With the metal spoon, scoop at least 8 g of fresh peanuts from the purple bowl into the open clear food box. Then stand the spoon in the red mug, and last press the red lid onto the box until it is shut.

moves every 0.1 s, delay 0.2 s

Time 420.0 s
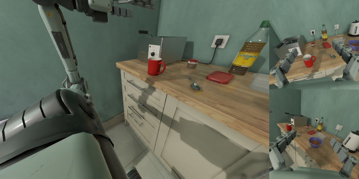C532 R593484230522507597597506477116e599554133 L507485348587507548549497413116e431556349 E553532

hold
E490497
E465488
E432477
E405468
E392464
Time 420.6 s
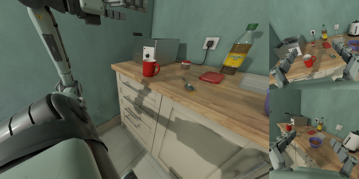C530 R593485237514507599599506486116e607555141 L497485348583507555556497417116e421557343 E548530

E399466
E425475
hold
hold
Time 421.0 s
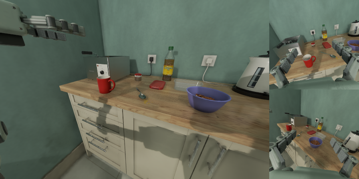C522 R581488276470507595595506529116e635558195 L447488334551507586586497449116e381560297 E523522

hold
hold
hold
hold
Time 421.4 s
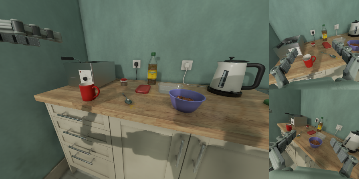C520 R576489283461507592592506539116e638558208 L437489328542507590591497458116e375561285 E517520

hold
R500498500 L500498500
R500492500e500492500 L500492500e500492500
R500484500e500484501 L500484500e500484500
R500480500e500480500 L500480500e500479500
R500481500e500481500 L500481500e500481500
R500487500e499488501 L500487500e501487501
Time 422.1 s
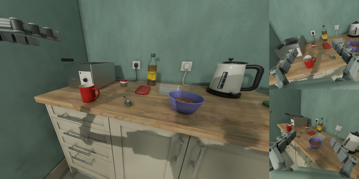C520 R576488283461507592592505539116e638558208 L437488328542507590591497458116e375560284 E517520

R500495500e499496501 L500495500
hold
hold
L503504502500501502500
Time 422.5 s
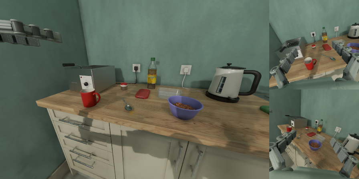C520 R576489283461507592592506539116e638559208 L437489328542507590591497458116e375561285 E517520

L507509504500503505495
L513517508501506508500
L518524511501508511490
L520529512501509513500
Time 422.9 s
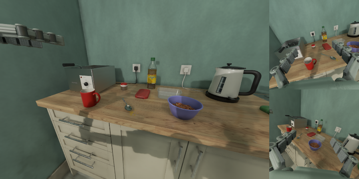C520 R576489283461507592592506539116e638558208 L439491329544509589590501456116e375562285 E517520

L520532512501509515486
L519533513501509515500
L518534513500510515496
L517535512500510515500
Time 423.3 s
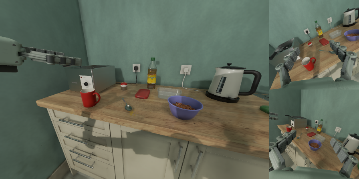C520 R576489283461507592592506539116e638558208 L447503335553517583581519445102e379570285 E517520

L515535511501510515495
L514536511501510515500
L512536512501509515496e499506491
L511536512501509515500
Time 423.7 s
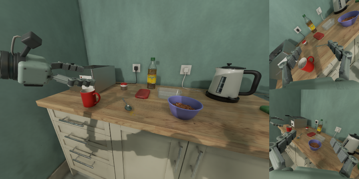C520 R576489283461507592592506539116e638558208 L455519340560529575565537434093e382577283 E517520

L509536511501510515495
L507536511501510515500
L506536511500509515496
L507533511500509516500
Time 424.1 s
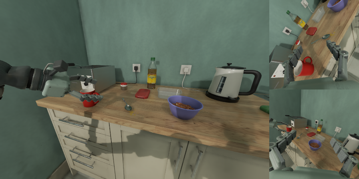C520 R576489283461507592592506539116e638558208 L460535346562542566544551426084e381580279 E517520

L508529510501510516496
L511521507501510515500
L514514505501509515497
L514508504501508514500
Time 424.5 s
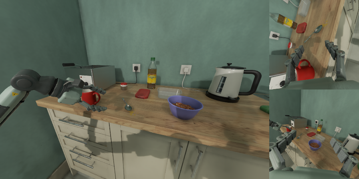C520 R576489283461507592592506539116e638558208 L463550351560556557518560422076e379575279 E517520

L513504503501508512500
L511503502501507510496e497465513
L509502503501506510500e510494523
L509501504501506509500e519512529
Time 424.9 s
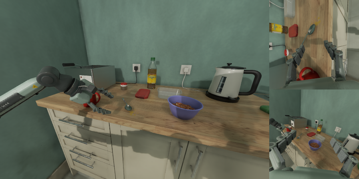C520 R576489283461507592592506539116e638558208 L470555353553568550494562422073e373555284 E517520

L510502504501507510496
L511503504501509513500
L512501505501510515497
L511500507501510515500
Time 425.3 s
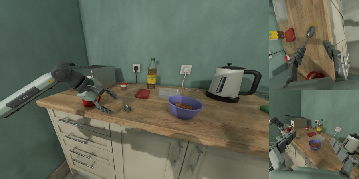C520 R576489283461507592592506539116e638558208 L474557354547575546477561424065e380556296 E517520

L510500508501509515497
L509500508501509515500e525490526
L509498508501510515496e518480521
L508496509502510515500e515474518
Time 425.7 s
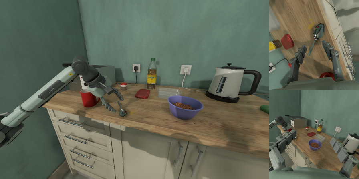C520 R576489283461507592592506538116e638558208 L479557357535585540452553430058e393557311 E517520

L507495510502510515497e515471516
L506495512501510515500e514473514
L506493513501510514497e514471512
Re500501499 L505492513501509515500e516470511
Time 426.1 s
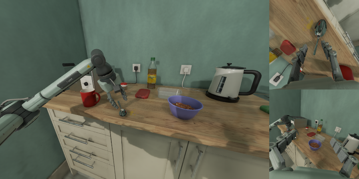C520 R576489283461507592592506539116e638558208 L482556361519591538430540440051e401546320 E517520

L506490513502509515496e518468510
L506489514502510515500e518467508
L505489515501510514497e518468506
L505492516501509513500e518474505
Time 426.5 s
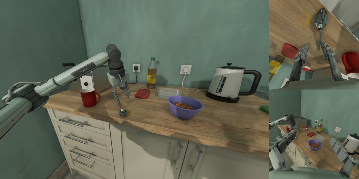C520 R576489283461507592592506539116e638558207 L485552367503593537415522453044e409533325 E517520

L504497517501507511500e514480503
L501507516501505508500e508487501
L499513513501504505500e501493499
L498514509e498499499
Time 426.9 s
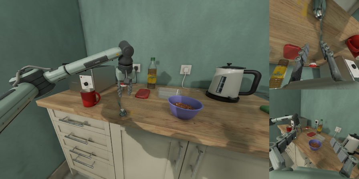C520 R576489283461507592592506539116e638558207 L487549374489592538406504465041e417521327 E517520

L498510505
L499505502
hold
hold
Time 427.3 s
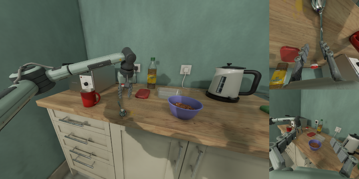C520 R576489283461507592592506539116e638558207 L486554379486591539405499468041e417520327 E517520

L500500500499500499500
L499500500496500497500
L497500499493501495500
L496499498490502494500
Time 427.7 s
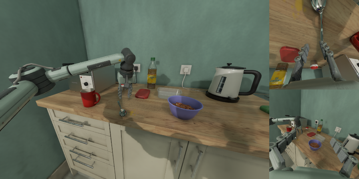C520 R576489283461507592592506539116e638558207 L486555379487592538405500468041e417520327 E517520

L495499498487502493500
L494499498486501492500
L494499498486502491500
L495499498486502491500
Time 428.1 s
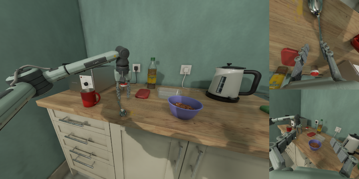C520 R576489283461507592592506539116e638558207 L484554378498597522405505470041e415521327 E517520

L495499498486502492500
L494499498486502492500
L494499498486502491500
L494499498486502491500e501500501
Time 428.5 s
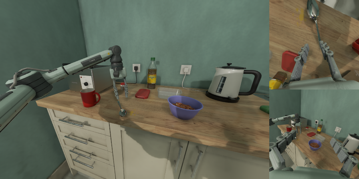C520 R576489283461507592592506539116e638558207 L482554377511599500405511471041e413524326 E517520

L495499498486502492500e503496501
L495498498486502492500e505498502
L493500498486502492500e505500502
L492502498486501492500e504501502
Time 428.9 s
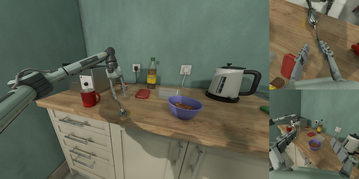C520 R576489283461507592592506539116e638558208 L479553376524594478406518471041e414524327 E517520

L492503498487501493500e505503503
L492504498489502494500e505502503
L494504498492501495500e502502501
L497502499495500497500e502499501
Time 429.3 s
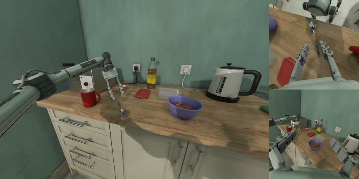C520 R576489283461507592592506539116e638558207 L476554375535584458408523469041e416525328 E517520

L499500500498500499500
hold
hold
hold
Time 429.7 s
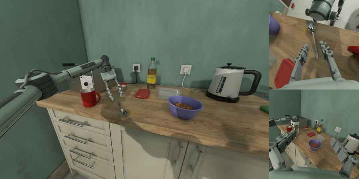C520 R576489283461507592592506539116e638558207 L474555375538580453408524468041e417525328 E517520

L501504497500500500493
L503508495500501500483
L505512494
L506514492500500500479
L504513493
